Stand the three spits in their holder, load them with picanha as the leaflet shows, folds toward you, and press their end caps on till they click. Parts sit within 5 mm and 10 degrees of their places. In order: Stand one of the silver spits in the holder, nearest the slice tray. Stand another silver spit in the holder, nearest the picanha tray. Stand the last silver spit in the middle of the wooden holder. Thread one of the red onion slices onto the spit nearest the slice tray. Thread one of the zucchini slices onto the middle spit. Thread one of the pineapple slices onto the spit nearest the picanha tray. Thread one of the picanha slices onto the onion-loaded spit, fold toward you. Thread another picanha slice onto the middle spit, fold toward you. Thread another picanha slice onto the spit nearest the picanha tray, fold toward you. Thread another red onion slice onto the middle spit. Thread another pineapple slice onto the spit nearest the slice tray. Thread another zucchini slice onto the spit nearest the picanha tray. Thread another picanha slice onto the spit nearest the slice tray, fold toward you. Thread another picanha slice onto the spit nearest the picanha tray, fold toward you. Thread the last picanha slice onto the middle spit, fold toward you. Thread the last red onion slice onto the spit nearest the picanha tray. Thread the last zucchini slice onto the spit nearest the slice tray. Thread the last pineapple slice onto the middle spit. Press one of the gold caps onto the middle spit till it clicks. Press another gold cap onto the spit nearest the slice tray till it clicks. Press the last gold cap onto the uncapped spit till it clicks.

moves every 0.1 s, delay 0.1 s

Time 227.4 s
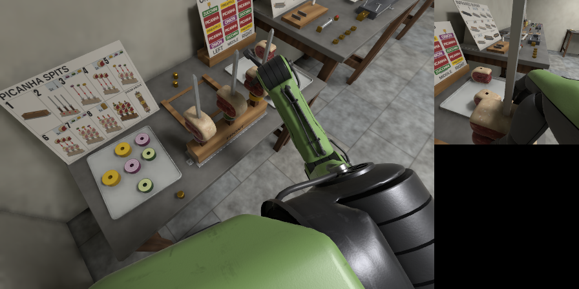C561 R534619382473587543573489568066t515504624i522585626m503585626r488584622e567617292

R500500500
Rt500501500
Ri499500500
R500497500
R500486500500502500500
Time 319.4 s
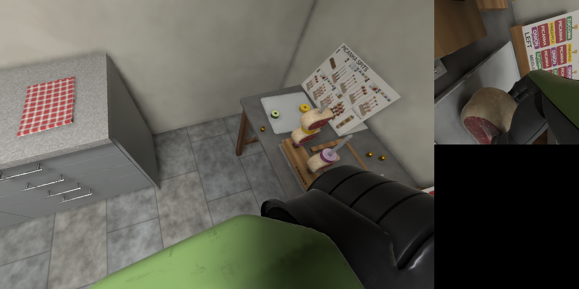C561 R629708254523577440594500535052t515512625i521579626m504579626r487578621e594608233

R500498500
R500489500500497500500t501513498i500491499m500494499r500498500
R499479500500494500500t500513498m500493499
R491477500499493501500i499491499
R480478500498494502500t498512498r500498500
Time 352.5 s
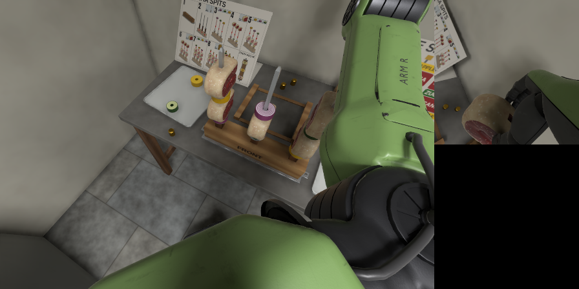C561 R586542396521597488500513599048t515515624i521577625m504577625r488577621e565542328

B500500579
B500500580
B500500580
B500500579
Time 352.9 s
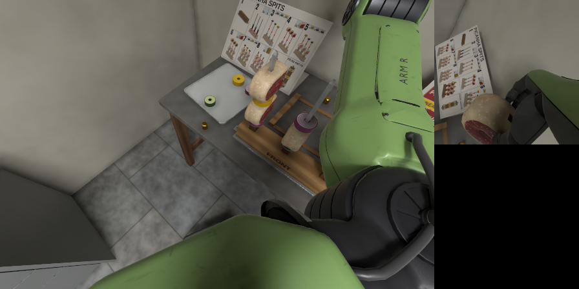C561 R586542396521597488500513599048t515515624i521577625m504577625r488577621e565542328

B499500577
B499500573
B500500568
B500500561
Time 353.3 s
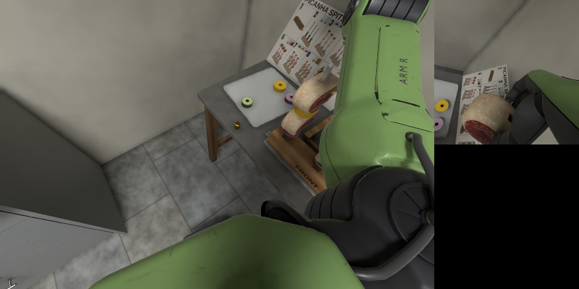C561 R586542396521597488500513599048t515515624i521577625m504577625r488577621e565542329

B500500554
B500500546
R501498497 B500500538
B500500528
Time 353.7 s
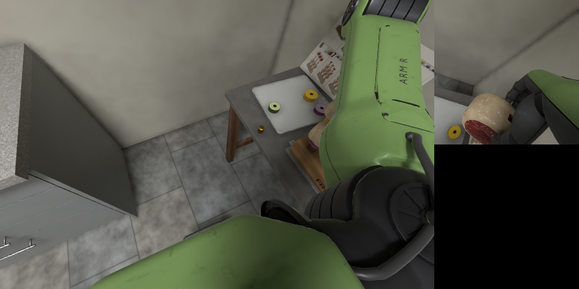C561 R586542396521597488500513599048t515515624i521577625m504577625r488577621e563542329

B500500519
R501499498 B500500509
R502498498 B497500502
R501498498500500501500 B489500499
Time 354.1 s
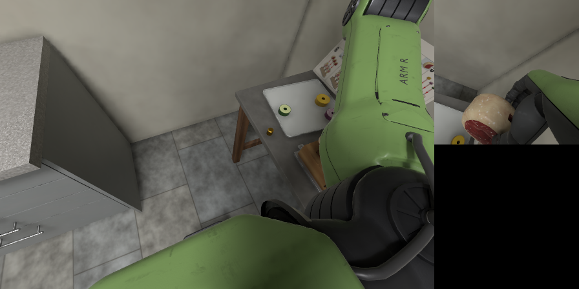C561 R586542395522597487500513599048t515515624i521577625m504577625r488577621e562542330

B479500500
B469500500
B461500501
B453500501
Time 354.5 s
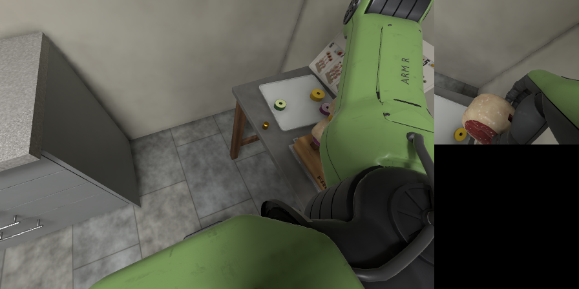C561 R586542395521597487500513599048t515515624i521577625m504577625r488577621e561542332

B446500501
B440500501
Rt500513498m501496500 B436500501
R500498497 B433500501
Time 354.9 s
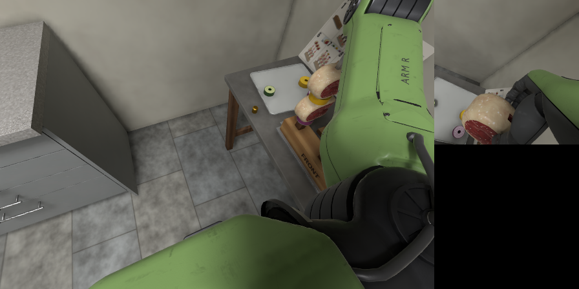C561 R586542395521597487500513599048t515515624i521577625m504577625r488577621e561542333

B432500500
B433500500
B434500501
B437500501
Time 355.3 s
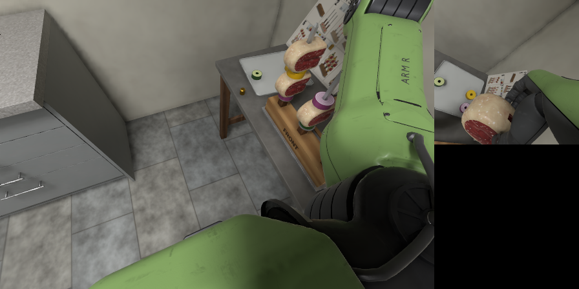C561 R586542395521597487500513599048t515515624i521578625m504577626r488577621e561542334

B441500500
B447500500
B454500500
B462500500
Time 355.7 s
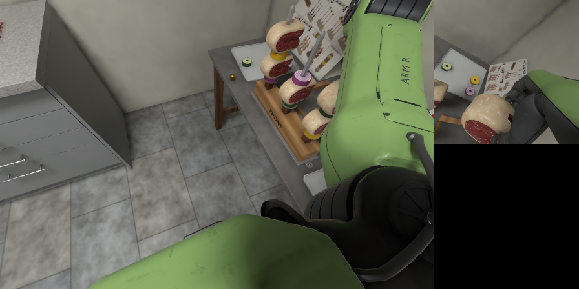C561 R586541396521597487500513599048t515515624i521577625m504577626r488577621e561542333

B471500500
B480500501
B490500500
B497500497
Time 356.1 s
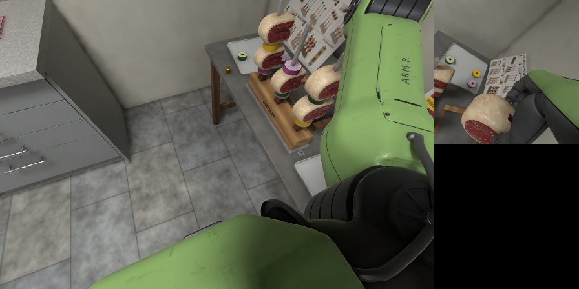C561 R586541396521597488500513599048t515515624i521577625m504577626r488577621e562542331

B501500488
B501500475
R502498496 B500500462
R503498495500501500500 B499500452
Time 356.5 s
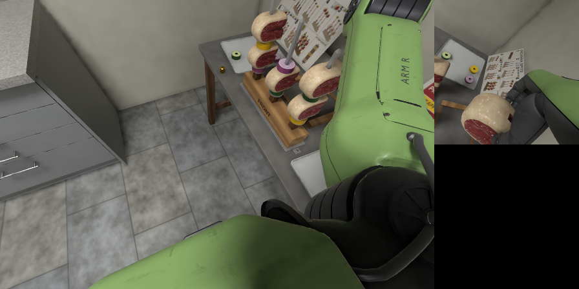C561 R586542395521597487500513599048t515515624i521578625m504577626r488577621e561542330

B500500444
R500499499 B500500437
B500500431
R500498498 B500500426
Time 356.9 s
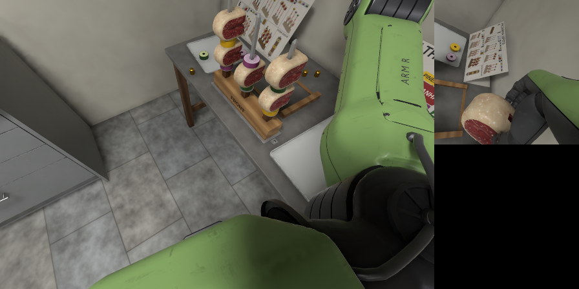C561 R587542395521597487500513599048t515515624i521578625m504577626r488577621e560542331

B500500424
B500500423
R499498498 B500500424
B500500427
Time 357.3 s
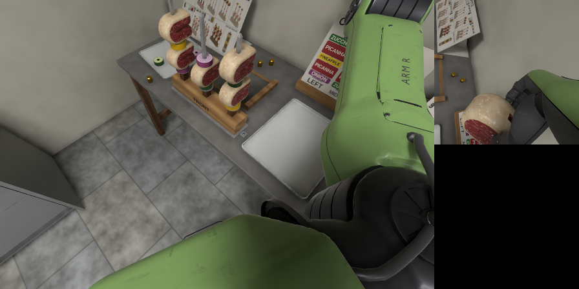C561 R587542395521597487500513599048t515515624i521578625m504577626r488577621e559542332

B500500432
B500500438
R498498499 B500500447
B500500456
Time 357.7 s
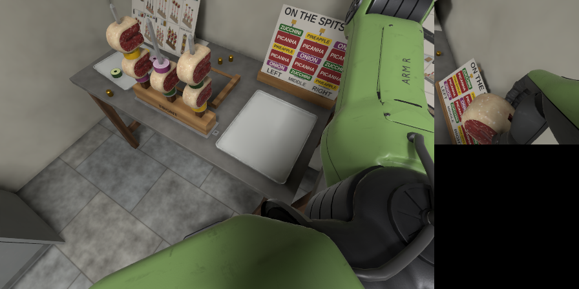C561 R587542395520597487500513599048t515515624i521578625m504577626r488577621e560542331

R497499499 B500500467
R497499499 B500500478
R497499500 B500500491
R496499500
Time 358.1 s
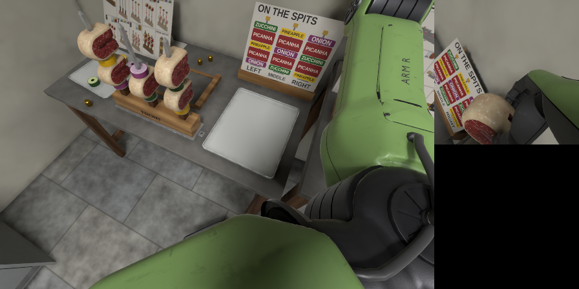C561 R587542395520597487500513599048t515515624i521578625m504577626r488577621e562542330

hold
hold
hold
hold
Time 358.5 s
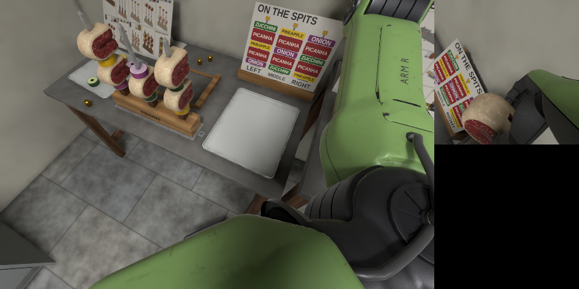C561 R586542395521597487500513599048t515515624i521578625m504577626r488577621e562542330

R486498503500498500500
R471499508499495500500
R454499511498492500500
R444500512498490501500
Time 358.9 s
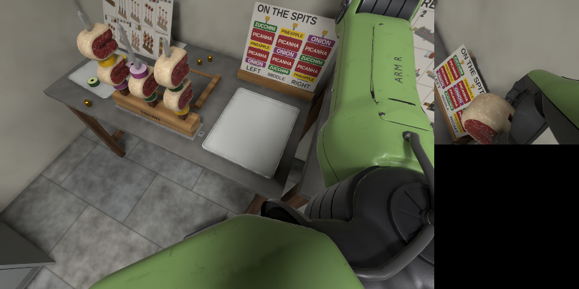C561 R578542398521597488495514599048t515515624i521578625m504577626r488577621e559542331

R439499512499490501500
R438499510499489500500
R438499508499489500500
R437500505499489500500
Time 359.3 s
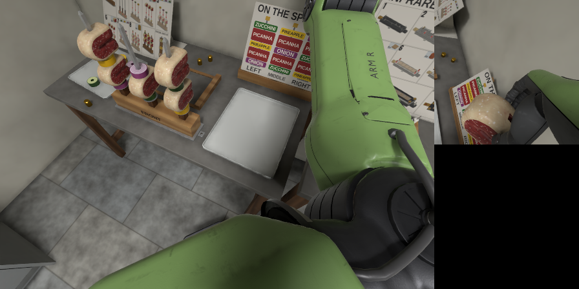C561 R552542403522597489479516596048t515515624i521578625m504577626r488577621e545542334

R436499502499489500500t499513498m499495498r501499500
R437499500499489500500
R437499498499489500500
R437499495499489500500
